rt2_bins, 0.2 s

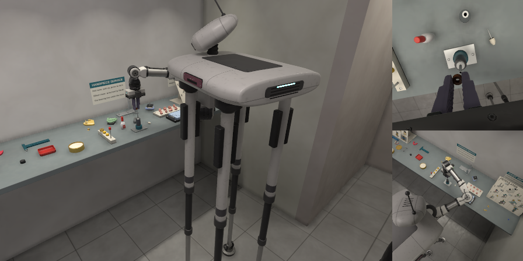R 647 228 1004, 2 3 -100, 19 -98 -3, 15. Base. Camera -812 691 1595, 76 -47 -45, -52 -85 1

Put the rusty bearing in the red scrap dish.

0 124 148 128 141 115 143 255 128 128 128
